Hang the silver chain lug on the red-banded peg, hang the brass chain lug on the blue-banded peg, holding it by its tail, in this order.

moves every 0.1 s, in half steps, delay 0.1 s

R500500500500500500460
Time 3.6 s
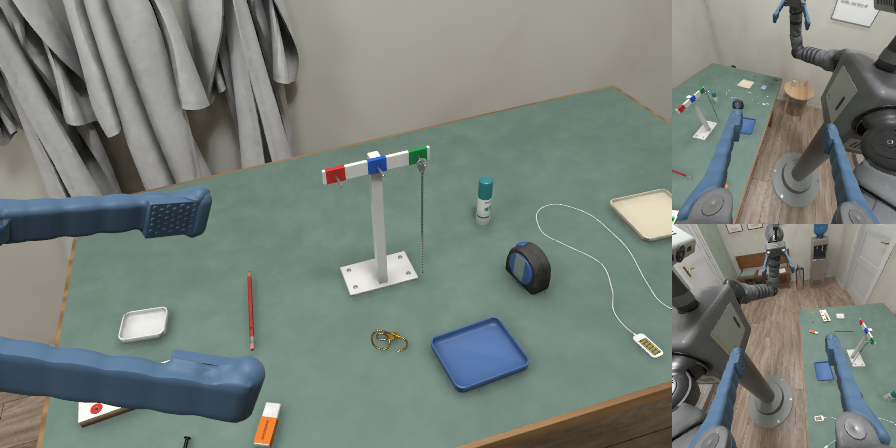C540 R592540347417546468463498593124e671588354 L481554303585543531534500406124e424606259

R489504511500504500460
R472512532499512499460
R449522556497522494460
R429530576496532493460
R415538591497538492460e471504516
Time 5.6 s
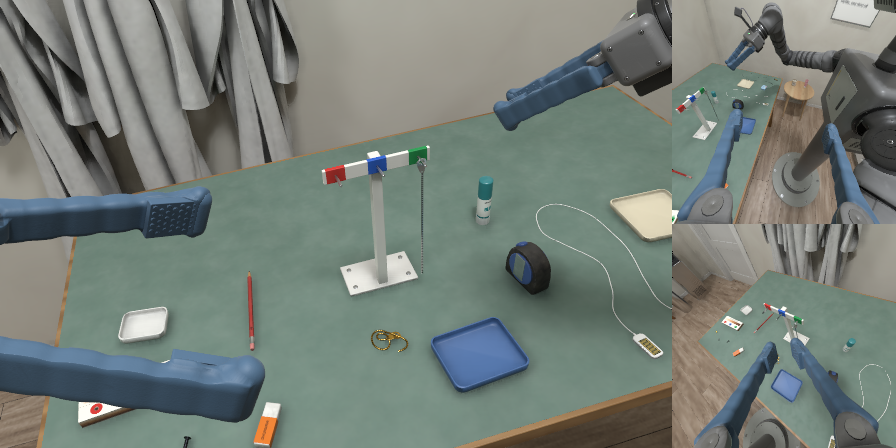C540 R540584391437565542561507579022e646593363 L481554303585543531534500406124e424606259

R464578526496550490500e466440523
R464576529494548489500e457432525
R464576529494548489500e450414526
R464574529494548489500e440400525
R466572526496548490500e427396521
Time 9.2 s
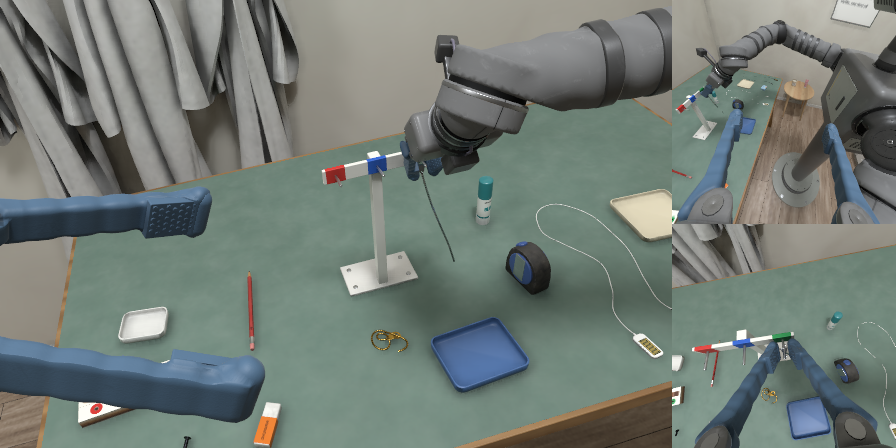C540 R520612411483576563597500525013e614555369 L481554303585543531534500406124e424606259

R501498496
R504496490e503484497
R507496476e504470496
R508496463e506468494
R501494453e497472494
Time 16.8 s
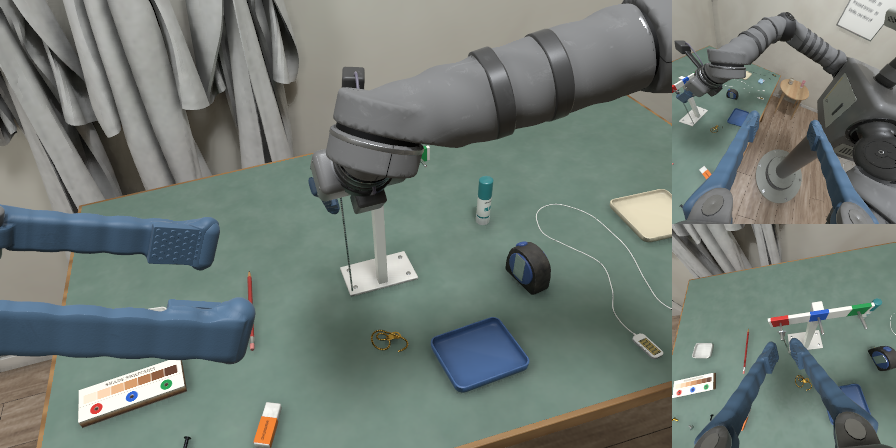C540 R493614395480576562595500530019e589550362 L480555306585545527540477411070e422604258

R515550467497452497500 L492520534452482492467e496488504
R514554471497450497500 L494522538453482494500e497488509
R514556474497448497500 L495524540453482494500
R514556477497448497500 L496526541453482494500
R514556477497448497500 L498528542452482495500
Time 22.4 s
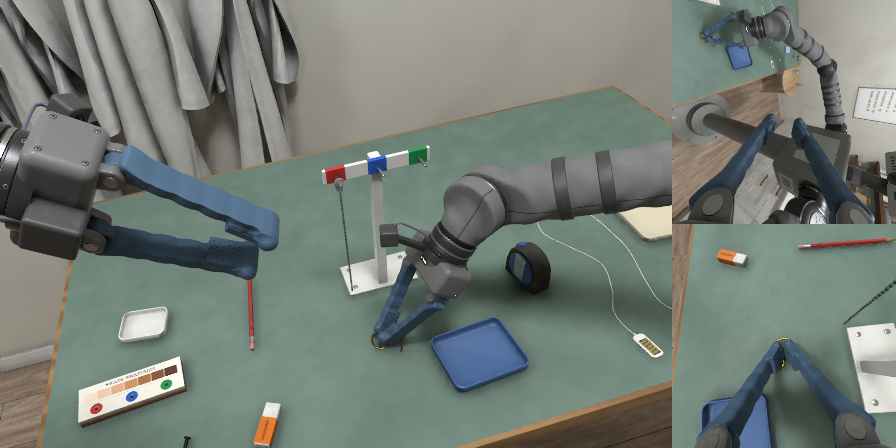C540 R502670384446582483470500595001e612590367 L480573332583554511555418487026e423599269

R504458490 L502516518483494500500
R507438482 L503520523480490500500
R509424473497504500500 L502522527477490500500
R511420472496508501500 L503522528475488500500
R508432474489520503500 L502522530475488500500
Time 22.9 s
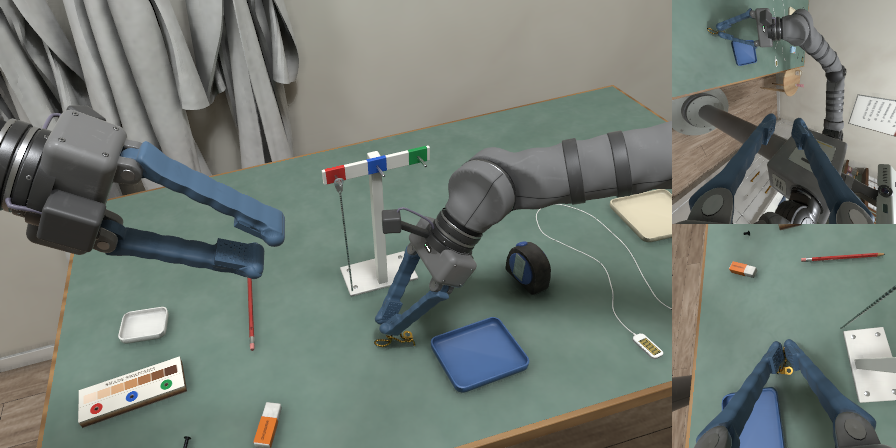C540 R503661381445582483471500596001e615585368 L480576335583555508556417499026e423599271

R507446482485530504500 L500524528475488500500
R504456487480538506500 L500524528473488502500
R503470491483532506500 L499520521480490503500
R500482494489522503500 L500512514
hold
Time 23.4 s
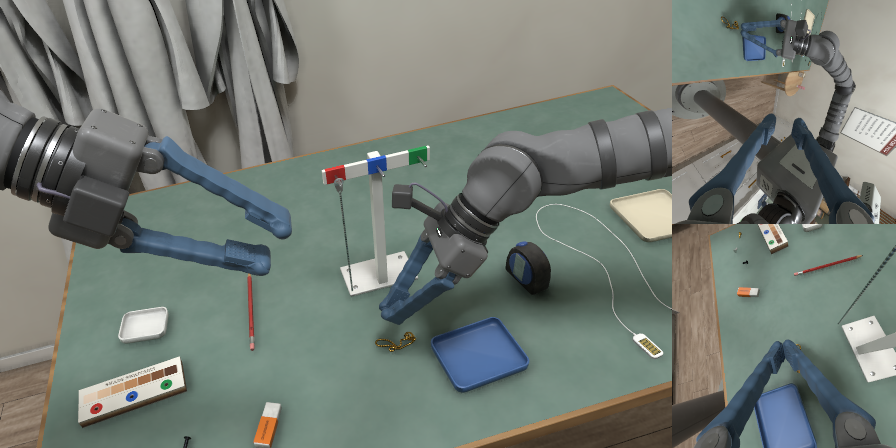C540 R504651378440579487490509599000e622580369 L480580340582557505556419516026e424598274

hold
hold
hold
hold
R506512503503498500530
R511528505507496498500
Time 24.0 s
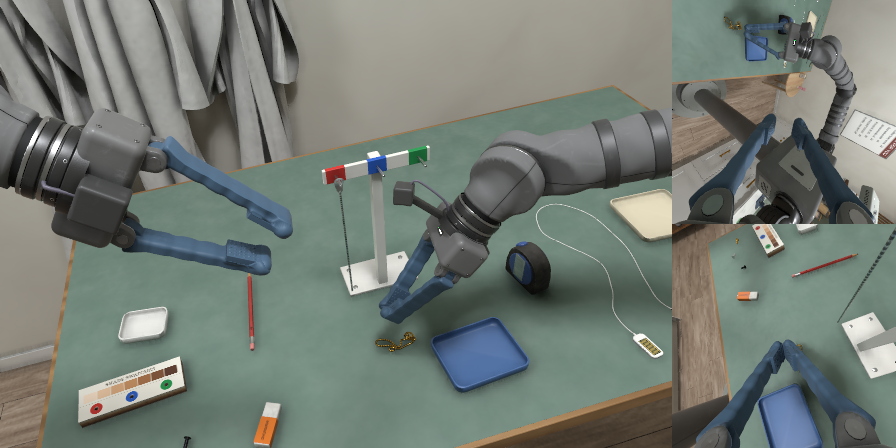C540 R504651378440579487493510599000e623579369 L480580341582558505556419518026e425598275

R520548508511492497500
R524560510514490494500
R526560508514490494500
R523552508513490496500
R516534507508494497500
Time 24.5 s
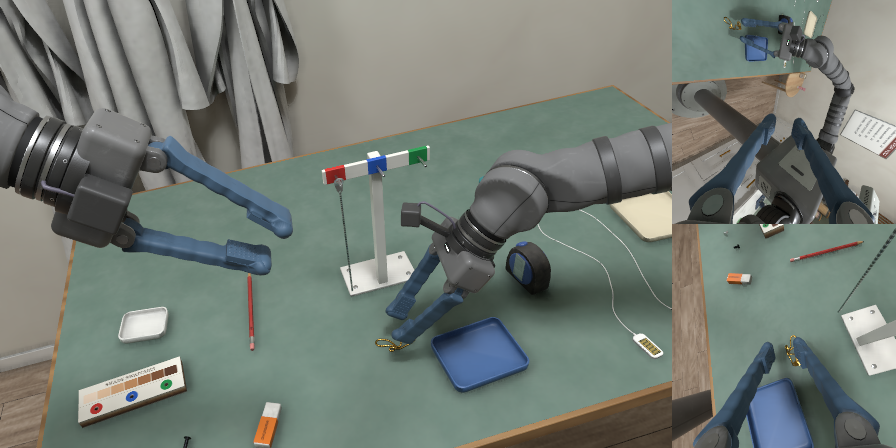C540 R508660379442581490488503599030e624582369 L480580341582558505556419518026e425598275

hold
hold
hold
hold
hold
R496504499501506499490
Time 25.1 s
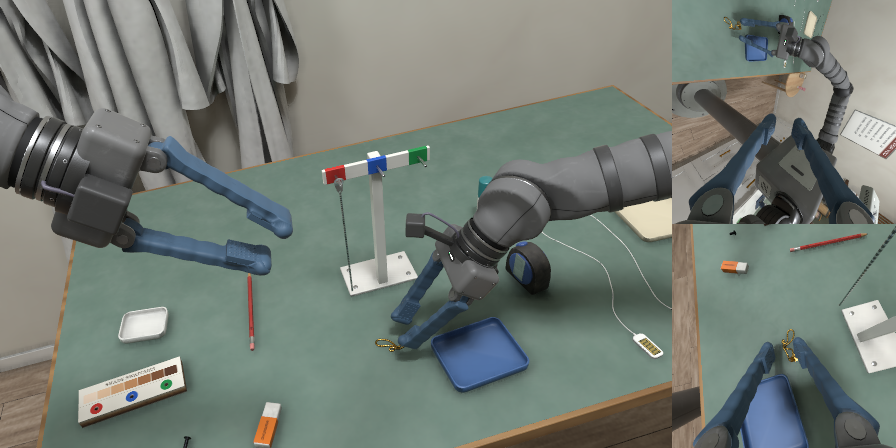C540 R510663380443582491486500599030e624583369 L480580341582558505556419518026e425598275

R490510499501514499500
R482516496501526499500
R477520498500534500500
R473520496500538500500
R474522495500536500500
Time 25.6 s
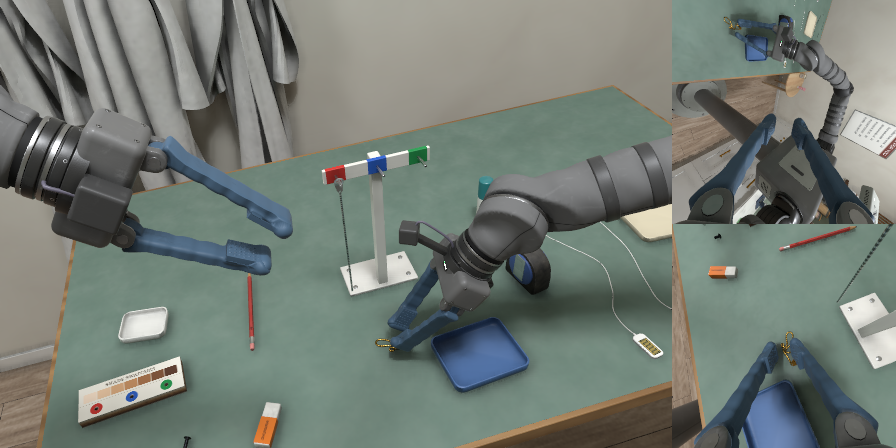C540 R507666380443582499499500600020e622583369 L480580341582558505556419518026e425598275

R479522496501528501500
R483522497501520501500
R489522500
R493518502
hold
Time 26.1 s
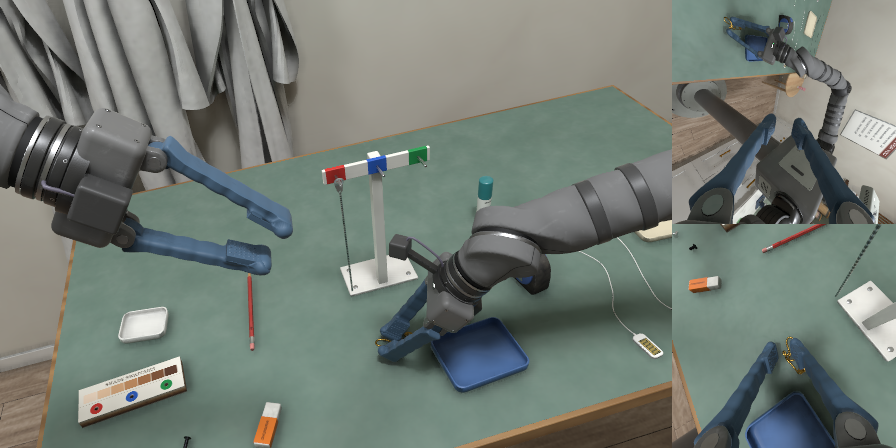C540 R503670379444582509515500599020e618586368 L480580341582558505556419518026e425598275

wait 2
R499506501500500500490
R499506501500500500490
R497506500500500500490
R499506501500500500491
R500506500500500500495
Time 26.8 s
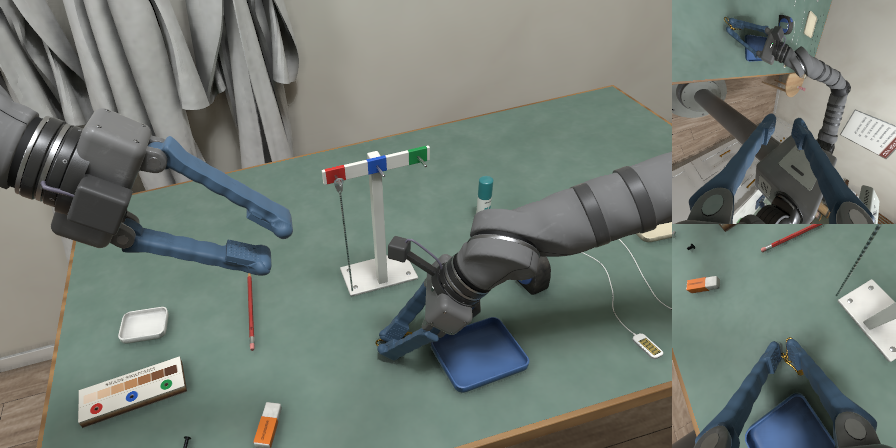C540 R503670379444582509515500599009e617586368 L480580341582558505556419518026e425598275

hold
hold
hold
hold
hold
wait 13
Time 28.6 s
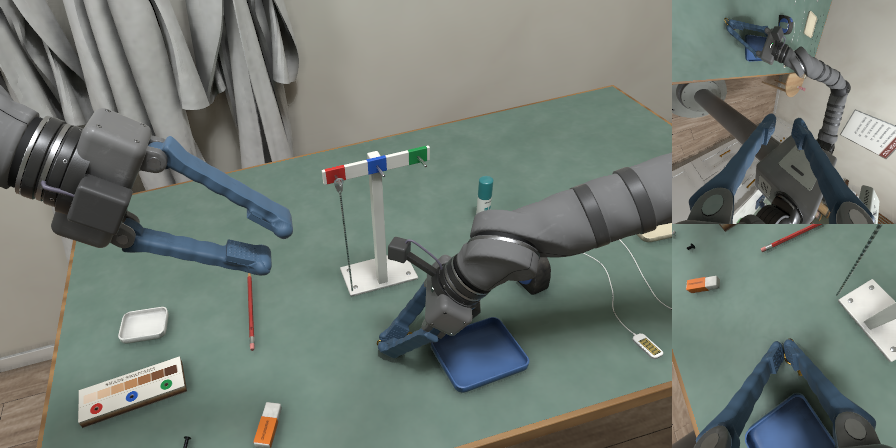C540 R503670379443582509515500599002e617586368 L480580341582558505556419518026e425598275

hold
hold
hold
hold
hold
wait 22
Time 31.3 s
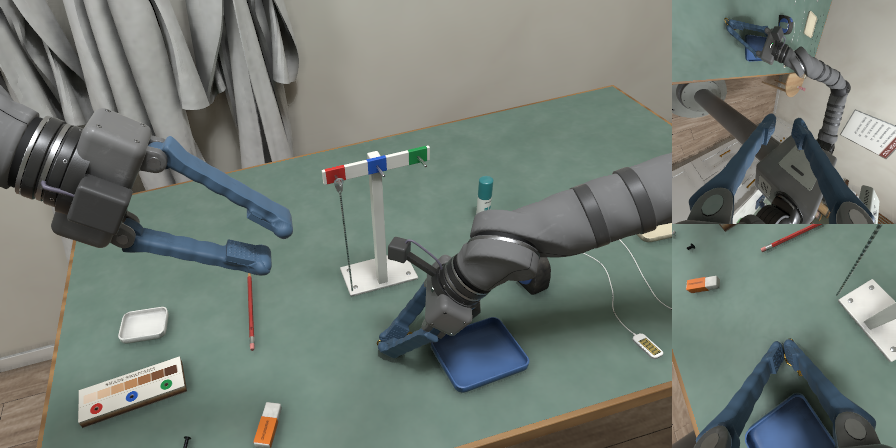C540 R503670379443582509515500599002e617586368 L480580341582558505556419518026e425598275

hold
hold
hold
hold
hold
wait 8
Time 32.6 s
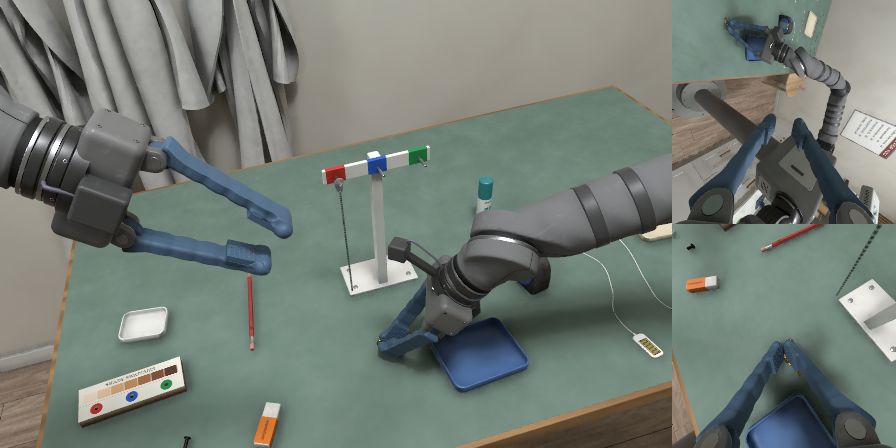C540 R503670379443582509515500599002e617586368 L480580341582558505556419518026e425598275

hold
hold
hold
hold
hold
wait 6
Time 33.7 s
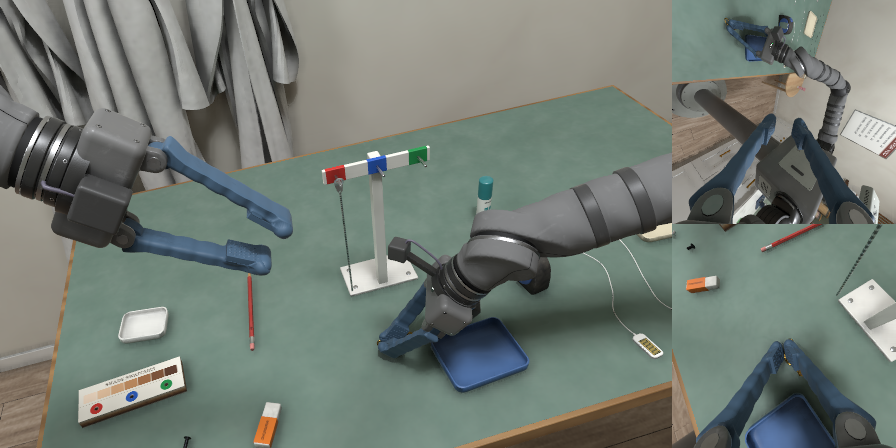C540 R503670379443582509515500599002e617586368 L480580341582558505556419518026e425598275

hold
hold
hold
hold
hold
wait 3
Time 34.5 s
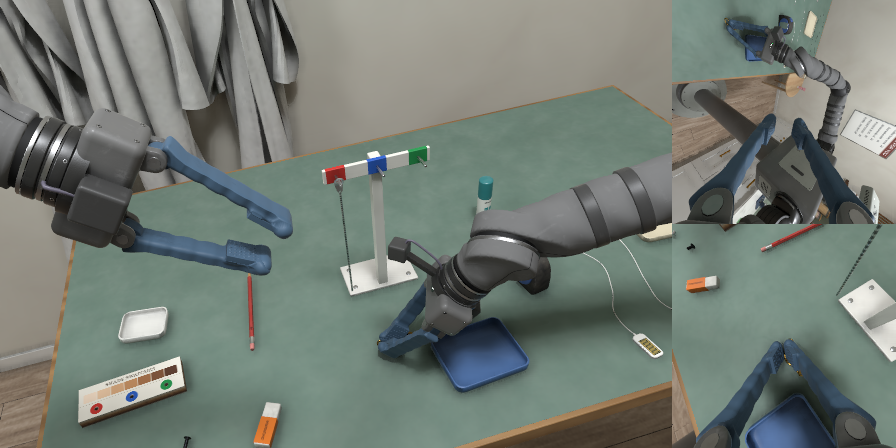C540 R503670379443582509515500599002e617586368 L480580341582558505556419518026e425598275

hold
hold
hold
hold
hold
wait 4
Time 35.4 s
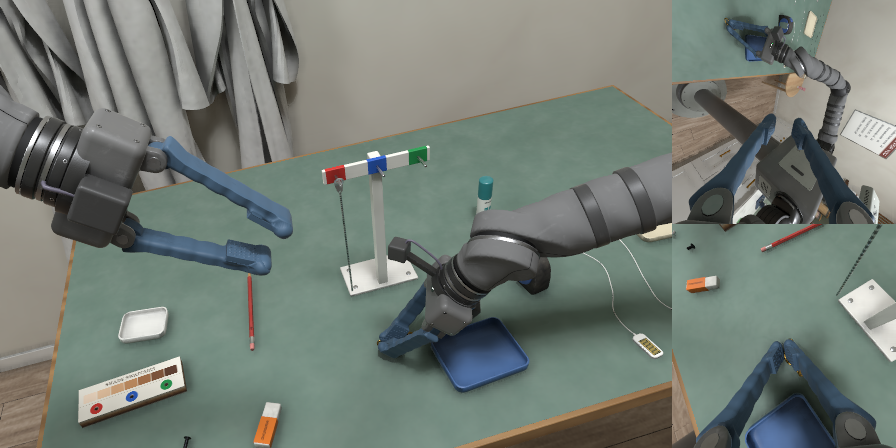C540 R503670379443582509515500599002e617586368 L480580341582558505556419518026e425598275

hold
hold
hold
hold
hold
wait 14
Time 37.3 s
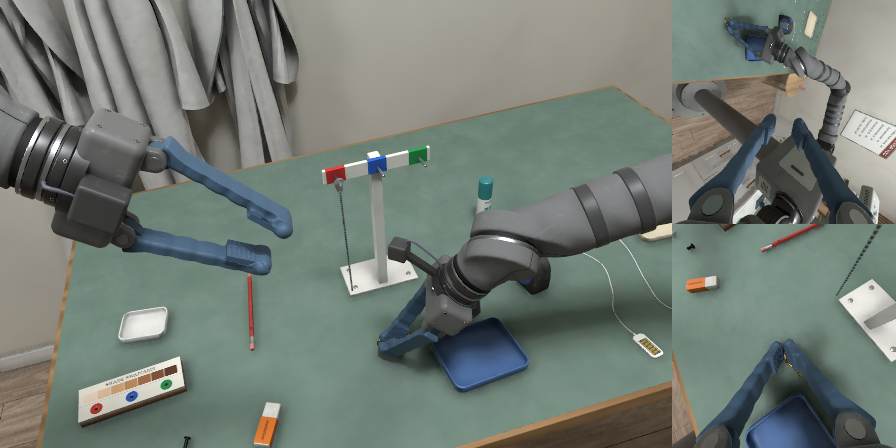C540 R503670379443582509515500599002e617586368 L480580341582558505556419518026e425598275

hold
hold
hold
hold
hold
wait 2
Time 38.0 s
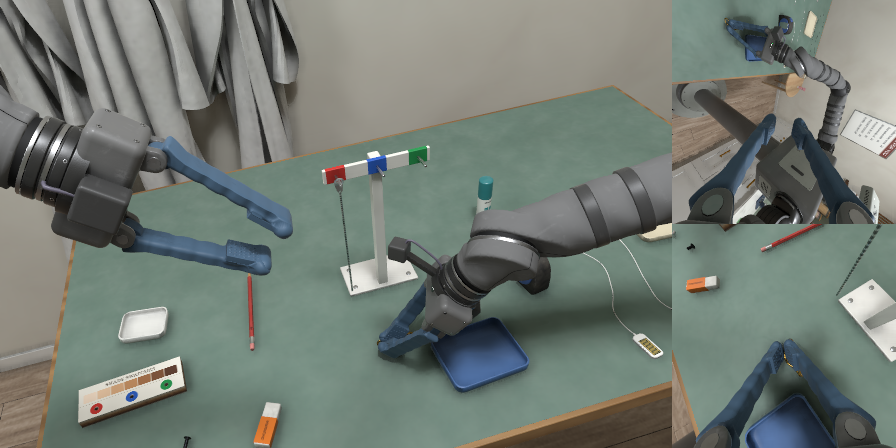C540 R503670379443582509515500599002e617586368 L480580341582558505556419518026e425598275

hold
hold
hold
hold
hold
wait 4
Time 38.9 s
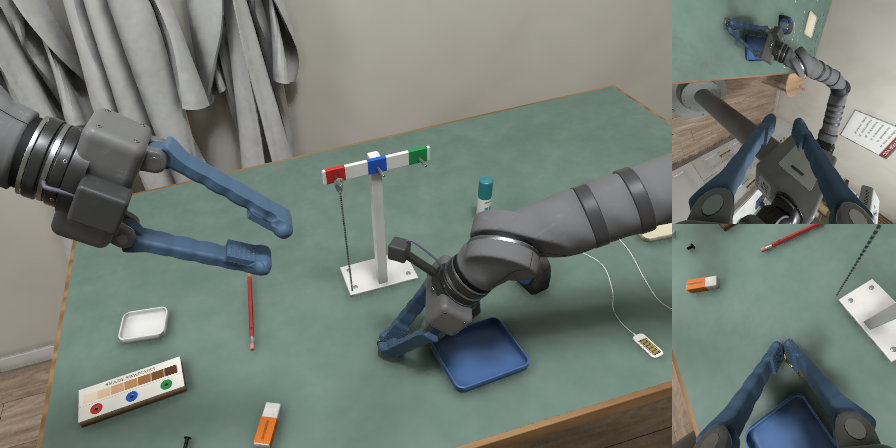C540 R503670379443582509515500599002e617586368 L480580341582558505556419518026e425598275

hold
hold
hold
hold
hold
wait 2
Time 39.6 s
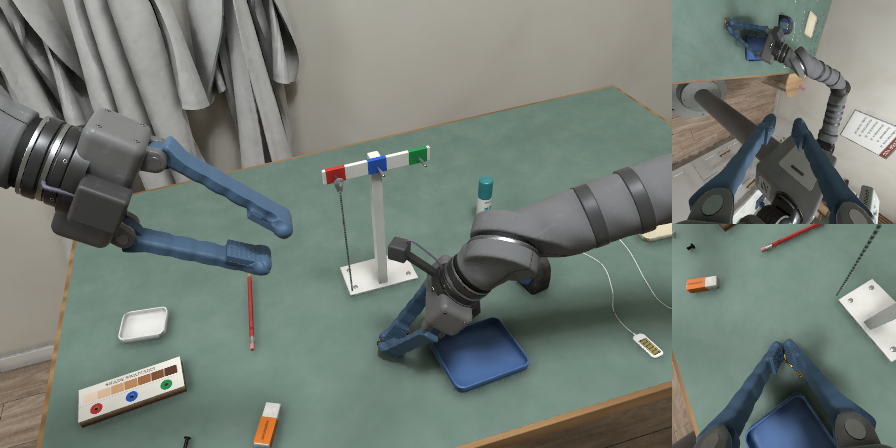C540 R503670379443582509515500599002e617586368 L480580341582558505556419518026e425598275

hold
hold
hold
hold
hold
hold
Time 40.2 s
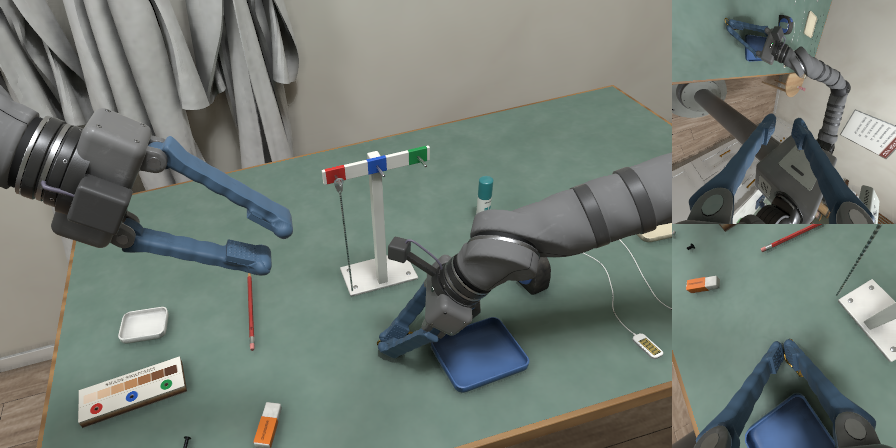C540 R503670379443582509515500599002e617586368 L480580341582558505556419518026e425598275

hold
hold
hold
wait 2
R500502500
R500498500
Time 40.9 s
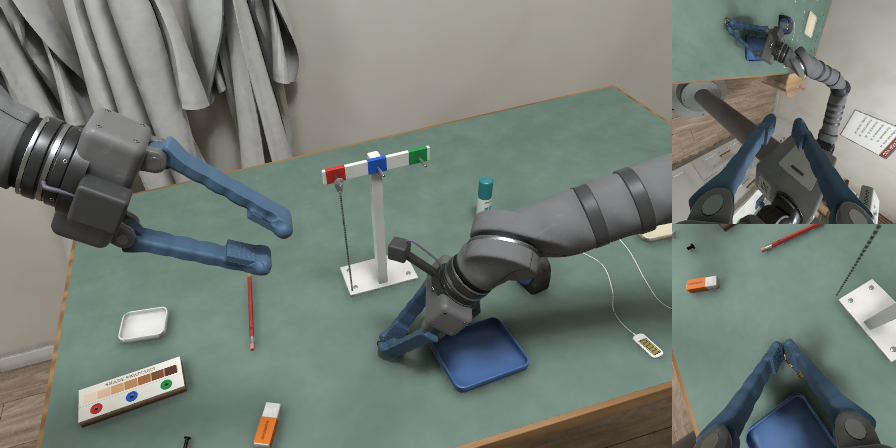C540 R503670379443582509515500599002e617586368 L480580341582558505556419518026e425598275

R500492500
R501478501
R503464500
R507446498e513458507
R510434496 L501502501
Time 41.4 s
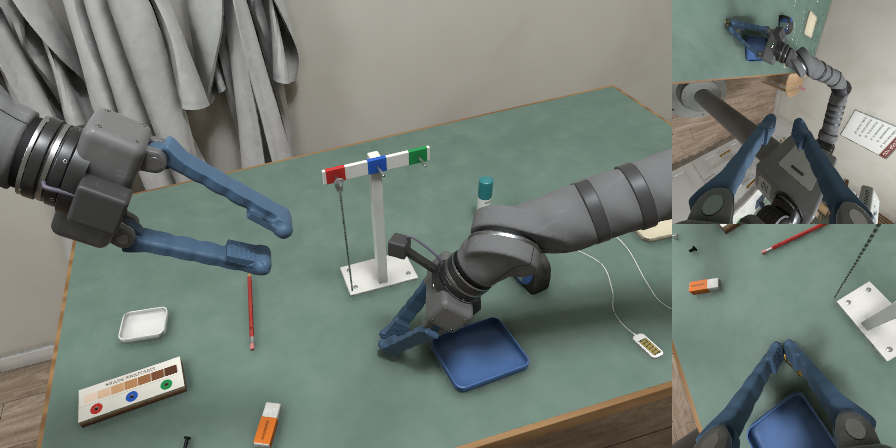C540 R503667379444582509515500599002e619583369 L480580341582558505556419518026e425598275

R513424496494504500500 L506510508507502501500
R514420494490510502500 L512518517516504501500
R514420494482520502500 L520530528527506504500
R513420493476526502500 L526540536534506505500
R511420494470532502500 L530546541538508506500
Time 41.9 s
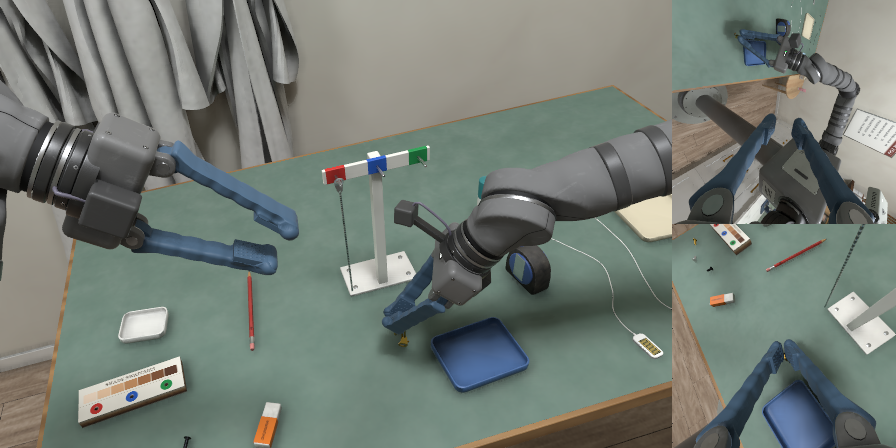C540 R506654378443582508520504598002e622576370 L482583343581558508557419512026e425600275

R511420494466534503500 L532550542540508508500
R511420494466536503500 L530550541541508509500
R511420494466536503500 L530550541540508511500
R511420494466536503500 L530550541541508512500
R510418496466536503500 L529552539540508513500e521542498
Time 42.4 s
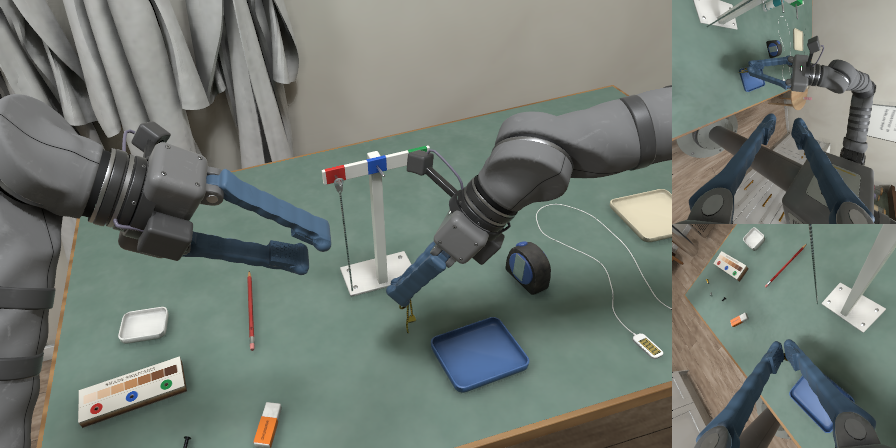C540 R508637377443582503543526586002e628569370 L488593352578559519562423485026e429608275

R513420496465536502500 L530554538540508513500
R511420494466536503500 L529552536538510515500
R510420496466536503500 L530552535538510515500
R511420494465536505500e520470497 L530554535538510518500
R510420493465536505500 L530554532538508518500
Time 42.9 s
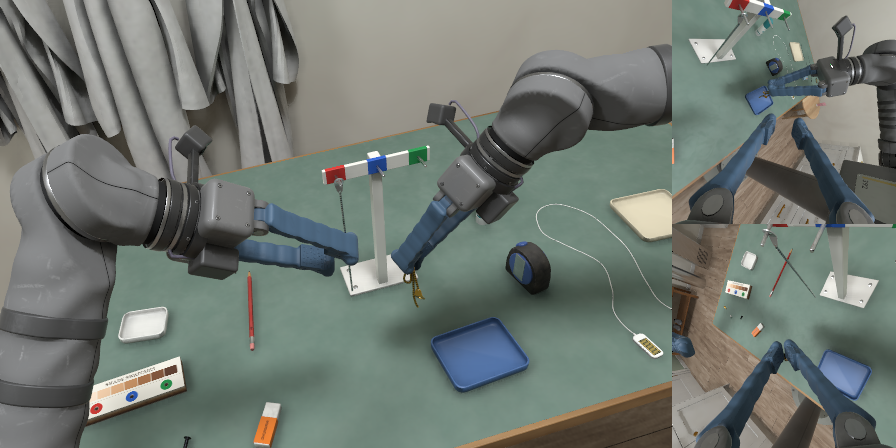C540 R510623377441581500559543568002e631565370 L493602358575560529566434464026e432614274

R508420494466534503500 L530554529537508519500
R508422497473528502500 L530552526536510521500
R507426498479522502500 L529554525536510521500
R504436499 L527554524536510523500
R501450499 L529552522536510523500e520532486
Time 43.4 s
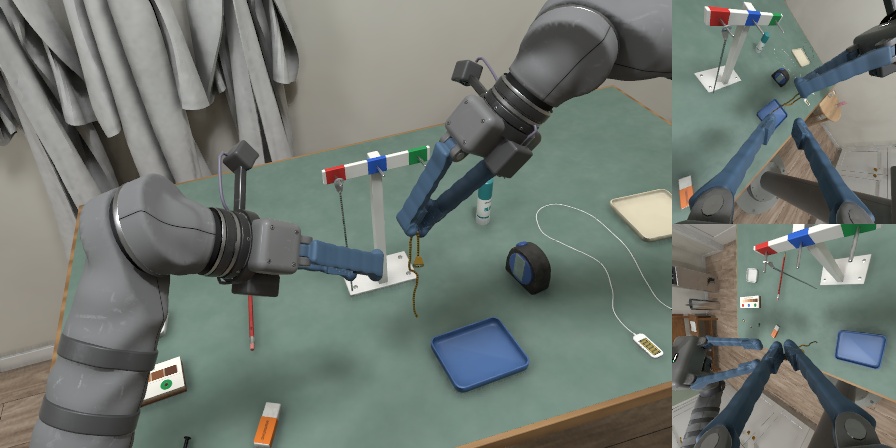C540 R512608376439579496570556543002e634559369 L499613364569561539571455446026e436620272

R500468500 L529552519534510525500
R500482500 L529550517533510526500
L527552515533510526500
L527550512530508526500
L524544510527508524500
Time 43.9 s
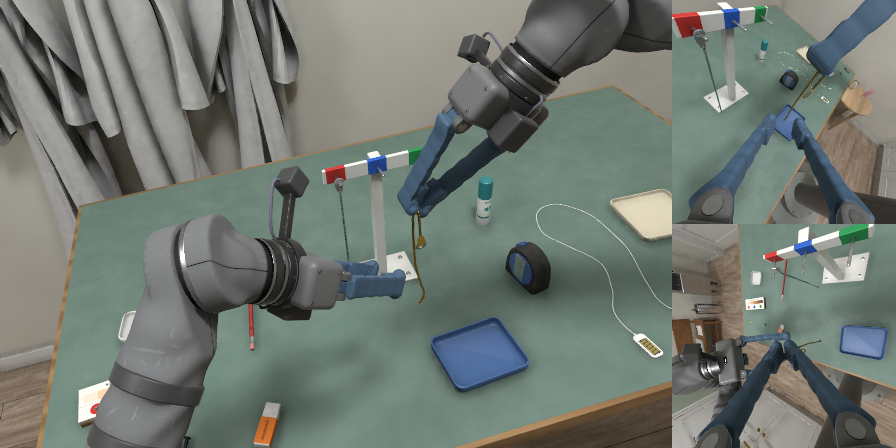C540 R512601376439579495571558540002e635557368 L505623368562562549572481433026e439626269

L518536507522506521500
L513524504514504514500
hold
hold
hold
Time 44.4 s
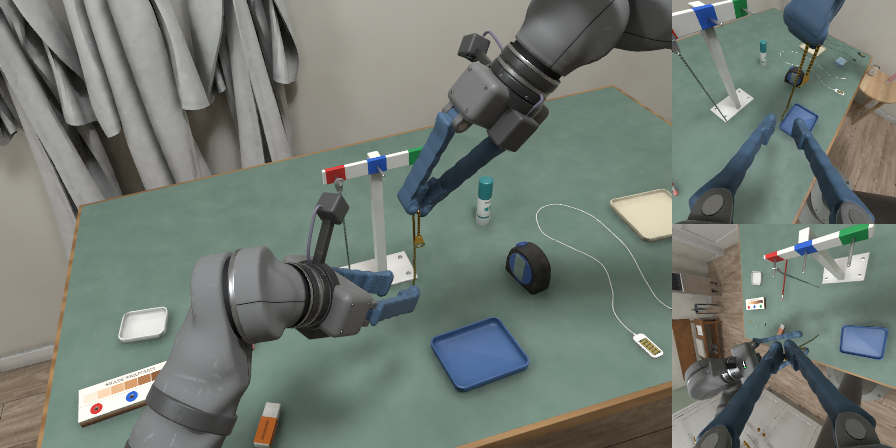C540 R512601376439579495571558540002e635556368 L508630369556562555570499429026e440628267

hold
hold
hold
hold
hold
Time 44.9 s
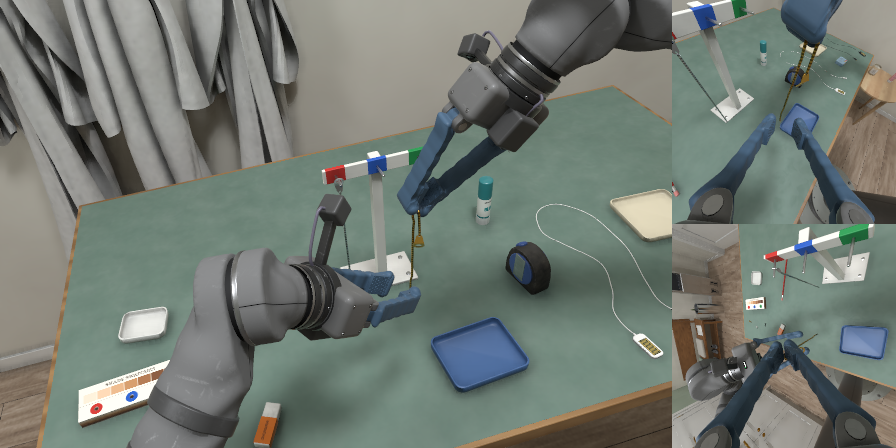C540 R512601376439579495571558540002e635556368 L508630369556562555570500429026e440628267

hold
hold
hold
hold
hold
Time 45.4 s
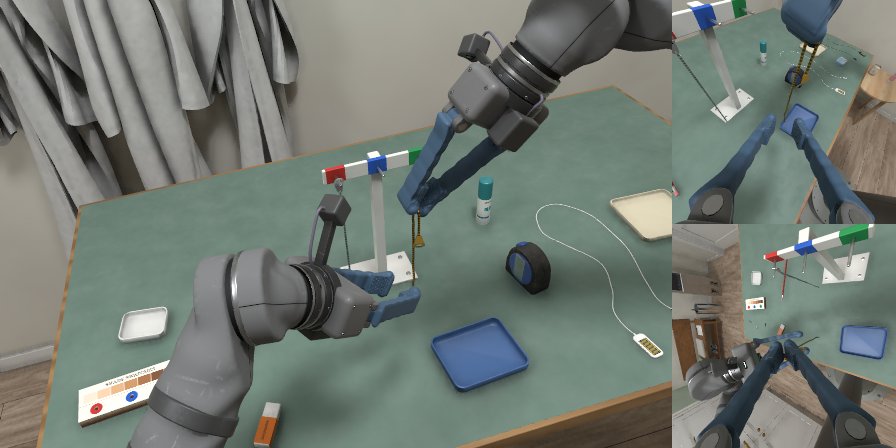C540 R512601376439579495571558540002e635556368 L508630369556562555570500429026e440628267

hold
hold
hold
hold
hold
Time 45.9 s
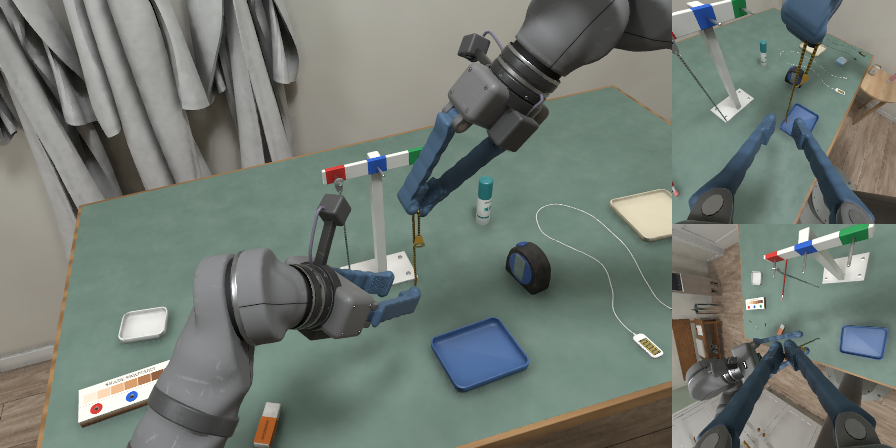C540 R512601376439579495571558540002e635556368 L508630369556562555570500429026e440628267

hold
hold
hold
hold
hold
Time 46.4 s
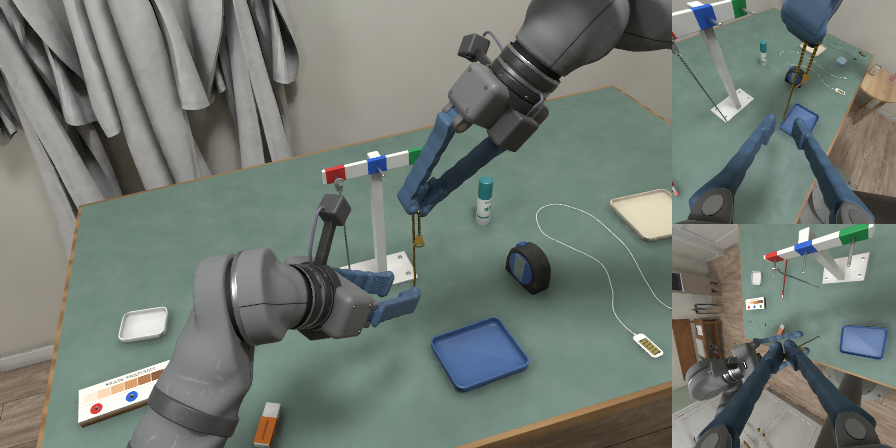C540 R512601376439579495571558540002e635556368 L508630369556562555570500429026e440628267

hold
hold
hold
hold
hold
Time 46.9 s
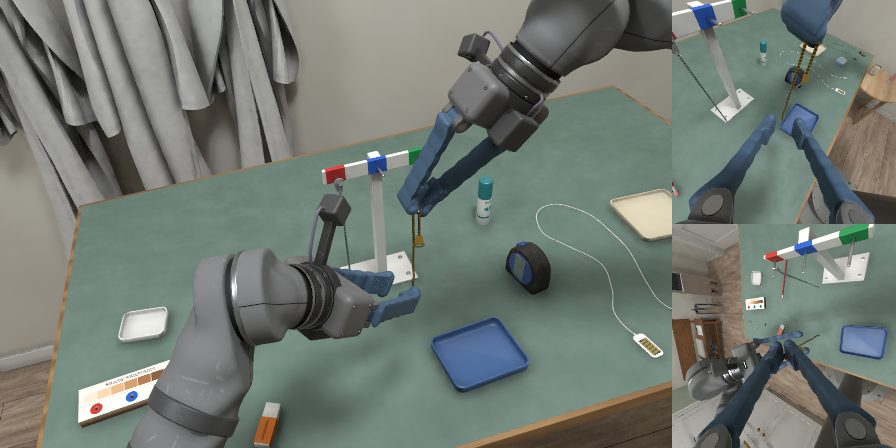C540 R512601376439579495571558540002e635556368 L508630369556562555570500429026e440628267

hold
hold
hold
hold
hold
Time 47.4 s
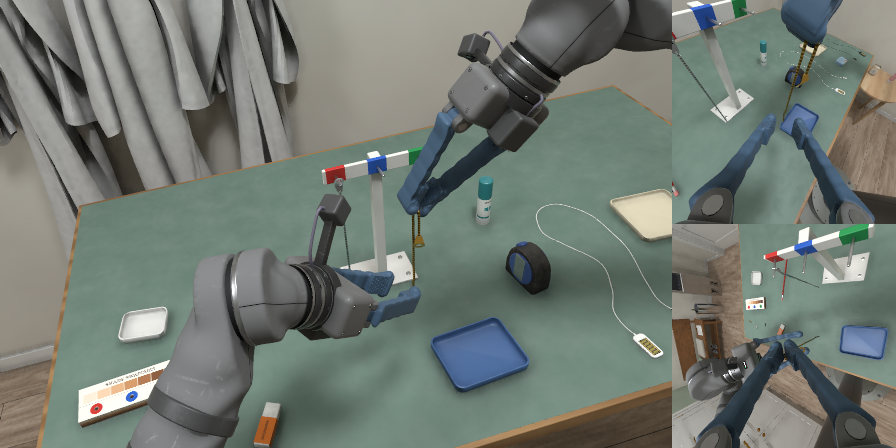C540 R512601376439579495571558540002e635556368 L508630369556562555570500429026e440628267

hold
hold
hold
hold
hold
